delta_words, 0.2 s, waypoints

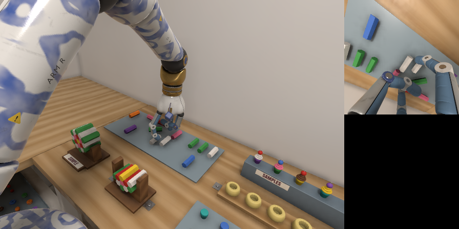R 15 380 557, 1 100 -1, -83 1 56, 58, tips 0 29 102, 36 21 146, -36 21 146. Base. Camera 1252, 3 48 88, 100 -7 0

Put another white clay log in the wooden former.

R down 20 ccw 1 open 1t500501501i500500500m500500500 B500499500
